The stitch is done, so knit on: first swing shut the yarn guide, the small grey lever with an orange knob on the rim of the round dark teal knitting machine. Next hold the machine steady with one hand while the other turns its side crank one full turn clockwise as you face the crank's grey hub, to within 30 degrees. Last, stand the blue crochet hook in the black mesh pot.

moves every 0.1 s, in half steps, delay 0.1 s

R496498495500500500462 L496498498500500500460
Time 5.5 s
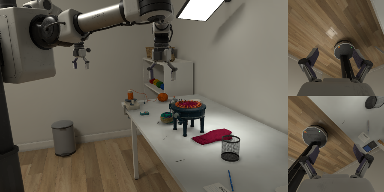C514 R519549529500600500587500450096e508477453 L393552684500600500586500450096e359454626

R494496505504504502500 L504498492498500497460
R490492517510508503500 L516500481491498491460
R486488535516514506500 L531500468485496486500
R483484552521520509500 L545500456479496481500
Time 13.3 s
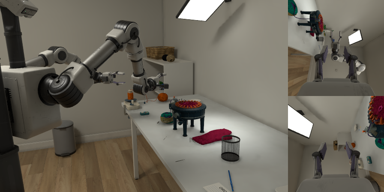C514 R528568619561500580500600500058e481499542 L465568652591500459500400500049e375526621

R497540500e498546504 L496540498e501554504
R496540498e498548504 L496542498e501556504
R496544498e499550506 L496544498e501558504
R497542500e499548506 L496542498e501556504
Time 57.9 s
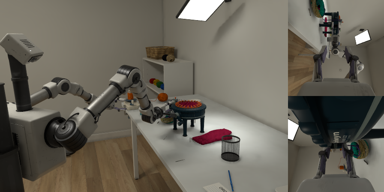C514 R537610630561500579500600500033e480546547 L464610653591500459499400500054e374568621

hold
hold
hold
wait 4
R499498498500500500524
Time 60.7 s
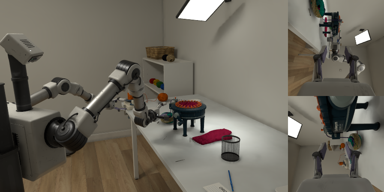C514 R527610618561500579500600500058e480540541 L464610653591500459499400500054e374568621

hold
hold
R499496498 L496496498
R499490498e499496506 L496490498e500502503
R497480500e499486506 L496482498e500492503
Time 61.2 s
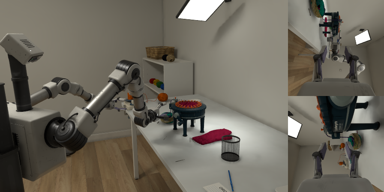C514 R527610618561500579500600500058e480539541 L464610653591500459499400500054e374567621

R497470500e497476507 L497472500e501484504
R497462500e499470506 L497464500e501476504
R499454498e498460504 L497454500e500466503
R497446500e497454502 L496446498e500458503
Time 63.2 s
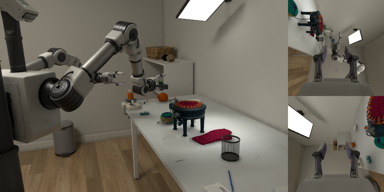C514 R527564618561500579500600500058e480494540 L464564653591500459499400500054e374523621

R497454500e500460507 L497454500e501466504
R497452500e499458506 L496452498e501464504
R497452500e499458506 L496452498e501464504
R496452498e499458506 L496452498e501466504
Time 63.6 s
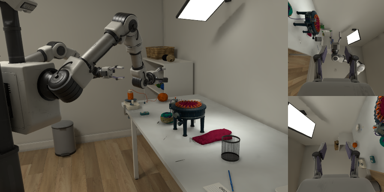C514 R527555618561500579500600500058e480485540 L464555653591500459499400500054e374513621

R496452498e499458506 L496452498e501466504
R499454498e500462507 L496456498e501468504
R499462498e501466512 L496462498e502472506
R497472500e502476513 L497472500e502482506
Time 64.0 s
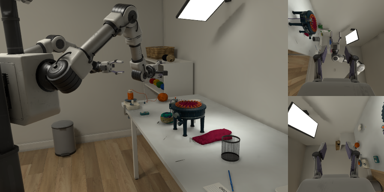C514 R527547618561500579500600500058e480477540 L464547653591500459499400500054e374505621

R497484500 L497484500
R497492500
hold
hold
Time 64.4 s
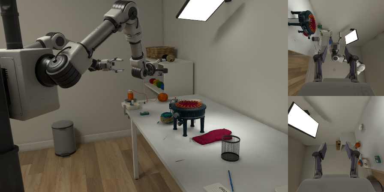C514 R527545618561500579500600500058e480475541 L464545653591500459499400500054e374503621

hold
R496496498
R497498500500500500464
R509510499496502505500
R526524499494502512500
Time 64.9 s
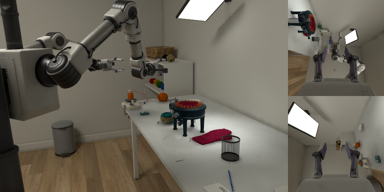C514 R527545618561500579500600500048e481475540 L464545653591500459499400500054e374503621

R549544497490502520500
R565560495485502528500
R576568485483502532500
R579568476483504534500
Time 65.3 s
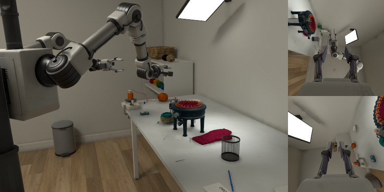C514 R538555617561515578485599492022e489480536 L464545653591500459499400500054e374503621

R580566464483506534500
R579560456481508536500
R576556445480510534500
R575552436482512533500
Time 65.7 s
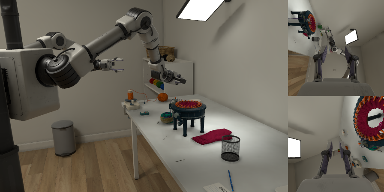C514 R554569610557539572462591482022e498487527 L464545653591500459499400500054e374503621

R569550431482512530500
R564548424482514530500
R558544419482514530500
R554542414483514527500
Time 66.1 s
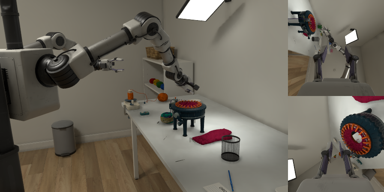C514 R569580596552559562441577476022e505492518 L464545653591500459499400500054e374503621

R548542409483514527500
R544542407481516526500
R537538404483516524500
R534538399482518523500
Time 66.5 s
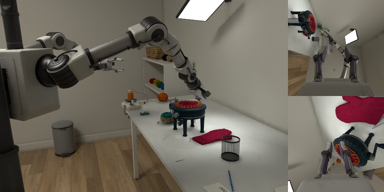C514 R579589578545574550426562474022e510498509 L464545653591500459499400500054e374503621

R527538397480518524500
R523536395480518524500
R519534396482518523500
R515534393481518521500
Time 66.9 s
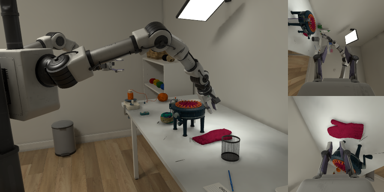C514 R585596560537585537415547477022e513502503 L464545653591500459499400500054e374503621

R509532393481518521500
R505530390481518521500
R499528390481518521500
R496526392480518520500
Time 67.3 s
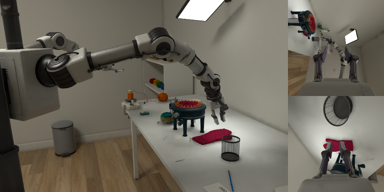C514 R588604536525595520406529484022e515509493 L464545653591500459499400500054e374503621

R492524390478520521500
R489520389478520521500
R487518389478520521500
R484516388478520518500
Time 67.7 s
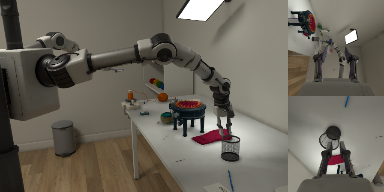C514 R587610514512599505401513494022e516515488 L464545653591500459499400500054e374503621

R481512388478520518500
R477508386477520519500
R473504387476520518500
R469500389476520518500
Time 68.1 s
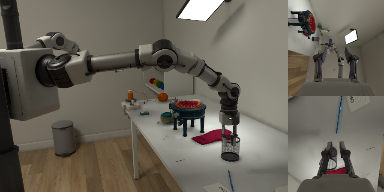C514 R584613494500600491400501506022e517519483 L464545653591500459499400500054e374503621

R467500388476520518500
R470502393480520517500
R475518417497516510500
R481538450517510503500
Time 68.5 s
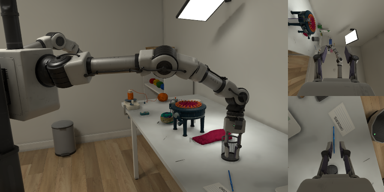C514 R579614470484596477403489522022e517526476 L464545653591500459499400500054e374503621

R486546478529506496500
R493542493531504492500
R496530501527502493500
R494520502518500494500
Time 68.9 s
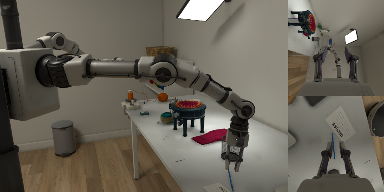C514 R578623465486599496404487524022e516531471 L464545653591500459499400500054e374503621

R495510504512500496500
hold
hold
R494494499
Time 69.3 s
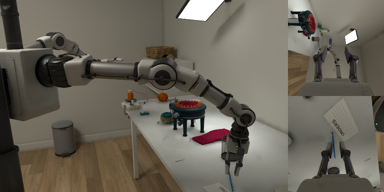C514 R578626466488599504404487523022e516533471 L464545653591500459499400500054e374503621

hold
R494500499500500497496
R496514501501500492500
R497528502502500486500
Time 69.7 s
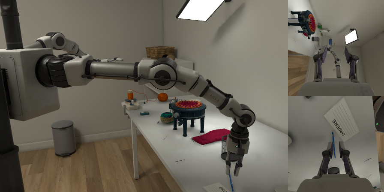C514 R578627466490599504403489523018e516532470 L464545653591500459499400500054e374503621

R497538502503500480500
R498542501504500482500
R497538500502500486500
R497532500
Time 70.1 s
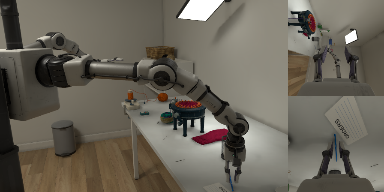C514 R578636466500600506403499522018e515534469 L464545653591500459499400500054e374503621

R496526501
R496520501
hold
hold
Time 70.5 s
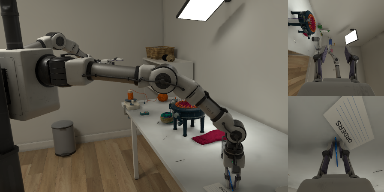C514 R579641466501600506403500523018e516538473 L464545653591500459499400500054e374503621

R494498499502500499500
hold
hold
R494498499500500500482
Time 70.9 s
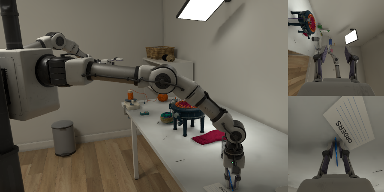C514 R578641466502600506403500523018e516538473 L464545653591500459499400500054e374503621

hold
hold
R496498501
hold
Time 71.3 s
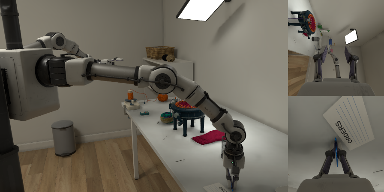C514 R578641466502600506403500523004e516538473 L464545653591500459499400500054e374503621

R496494501
R496478501
R496458501500500503500
R494438499497500510500
R492432499494500519500
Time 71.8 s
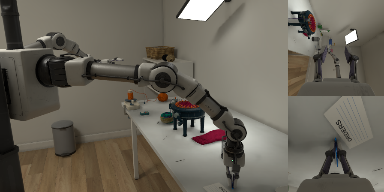C514 R579636466500600506403499523004e515533469 L464545653591500459499400500054e374503621

R490440500494500519500
R491456501496500515500
R493474500497500510500
hold
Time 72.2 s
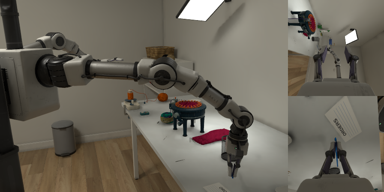C514 R578627466489599503403489523004e516533471 L464545653591500459499400500054e374503621

hold
hold
hold
hold
R491494501
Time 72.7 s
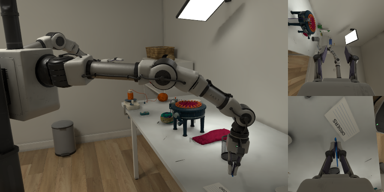C514 R578626466488599502403488523004e516533472 L464545653591500459499400500054e374503621

hold
hold
hold
hold
R492496503494496499500
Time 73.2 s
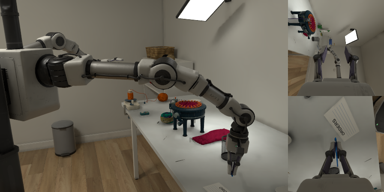C514 R578626466488599502403488523004e516532471 L464545653591500459499400500054e374503621

R491498504487490502500
R491498509478484504500
R491496511474480504500
R492492520471476504500
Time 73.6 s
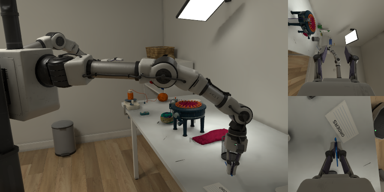C514 R577627468487598488402488515004e517532476 L464545653591500459499400500054e374503621

R494484526470474502500
R498476536471472501500
R503466545473472497500
R509456553475470496500
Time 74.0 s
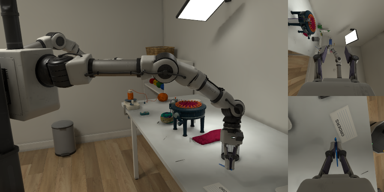C514 R578623475490594467401489498004e517527485 L464545653591500459499400500054e374503621

R514448557477468492500
R519442560479468491500
R522436561479470488500
R523434560480470485500
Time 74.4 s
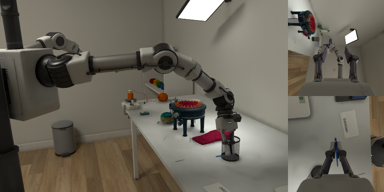C514 R582612487505588452403493478004e517519494 L464545653591500459499400500054e374503621

R526432560480468482500
R528434556480470482500
R527434555482470481500
R526440553482472481500
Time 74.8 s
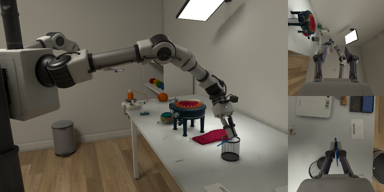C514 R589600499526579444409500458004e515512500 L464545653591500459499400500054e374503621

R525444551479472481500
R523450550478472479500
R522456551478472479500
R521464549477474482500
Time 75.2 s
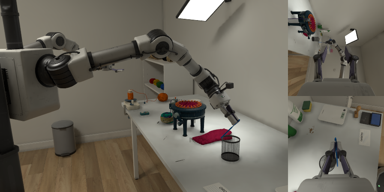C514 R594590509547565440419505441004e513508508 L464545653591500459499400500054e374503621

R519472550476474483500
R515480548477474485500
R510488545480476485500
R507490534483480487500
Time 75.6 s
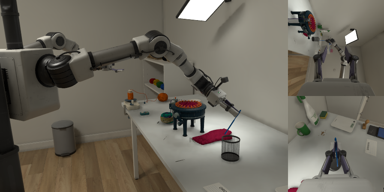C514 R598586519564549441431502428004e511509517 L464545653591500459499400500054e374503621

R504492522489488491500
R500494510495494496500
hold
hold
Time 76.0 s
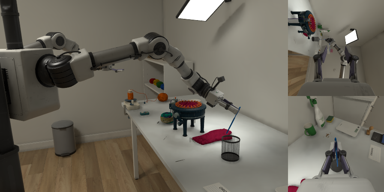C514 R599585523569544442436500424004e511511520 L464545653591500459499400500054e374503621

hold
hold
hold
R499496496
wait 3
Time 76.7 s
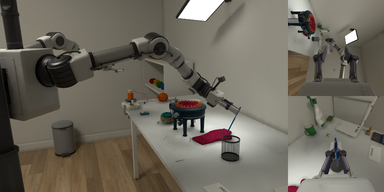C514 R599585522569544442436500424004e511511519 L464545653591500459499400500054e374503621

R498516497
R500536497
R502560496
R502572496499498498500
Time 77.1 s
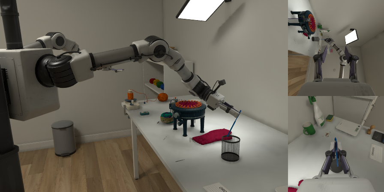C514 R600592522569544442435500424004e511517522 L464545653591500459499400500054e374503621

R503580493
R503578493
R502564496
R499548498
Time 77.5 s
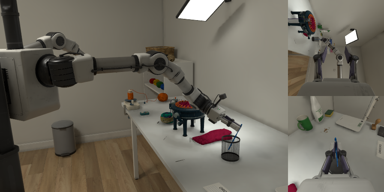C514 R601608521569543442436500423004e510532527 L464545653591500459499400500054e374503621

R498534497
R496526495
R498514497
hold
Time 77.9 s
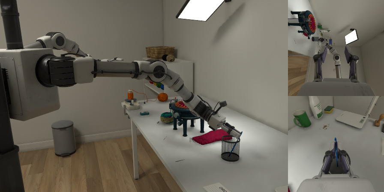C514 R602614521569543442436500423004e509539528 L464545653591500459499400500054e374503621

hold
hold
R497498500500500500500 L499498498
hold
hold
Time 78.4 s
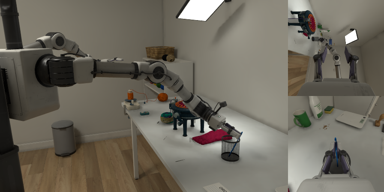C514 R602614521569543442436500423004e509539528 L464545653591500459499400500054e374503621

R496498498
R496498498502500499520
hold
R496496498500500500500
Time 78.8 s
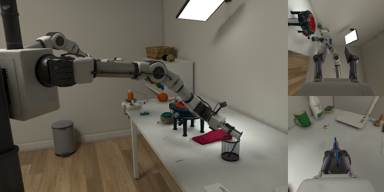C514 R602615521570543442436501423026e509539528 L464545653591500459499400500054e374503621

hold
hold
hold
hold
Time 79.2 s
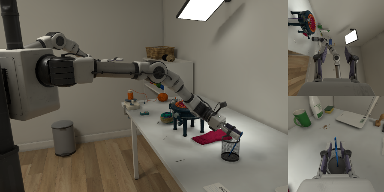C514 R602614521570543442436500423026e509539528 L464545653591500459499400500054e374503621

R485490506
R473484517
R459466529
R452450532
R452438532
